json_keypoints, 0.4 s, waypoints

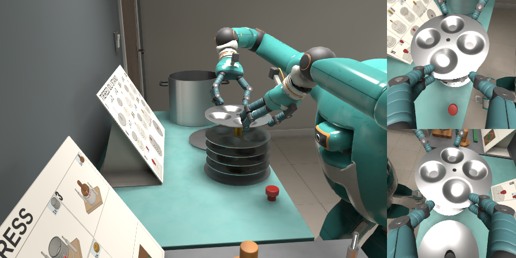R 402 -154 1065, 11 66 -75, 99 -3 13, 65, tips 0 -41 146, 12 40 146, -12 41 147. L 388 21 1059, 23 -64 -74, -97 -18 -15, 64, tips 0 42 146, 12 -39 146, -12 -40 146. Base. Camera 726 768 1356, -20 -91 -36, -98 22 -2
{"right": {"points": [388.5, -233.2, 1154.1, 360.0, -153.4, 1059.2, 443.8, -155.5, 1069.8], "thumb": [0.0, -41.5, 145.9], "index": [11.5, 39.6, 146.4], "middle": [-11.5, 40.7, 146.5]}, "left": {"points": [360.9, 97.7, 1147.6, 347.2, 13.7, 1053.1, 429.1, 28.6, 1065.5], "thumb": [0.0, 41.5, 145.6], "index": [11.5, -39.5, 146.5], "middle": [-11.5, -40.0, 146.3]}, "base": [0.0, 0.0, 0.000]}

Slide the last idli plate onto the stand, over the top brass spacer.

{"right": {"points": [386.5, -232.5, 1135.4, 358.5, -152.7, 1040.9, 440.0, -154.1, 1051.2], "thumb": [0.0, -40.5, 144.9], "index": [11.5, 39.9, 146.4], "middle": [-11.5, 37.3, 146.6]}, "left": {"points": [359.8, 96.5, 1129.6, 346.6, 12.0, 1035.9, 426.1, 25.9, 1047.8], "thumb": [0.0, 39.7, 145.5], "index": [11.5, -39.7, 146.5], "middle": [-11.5, -38.1, 146.6]}}
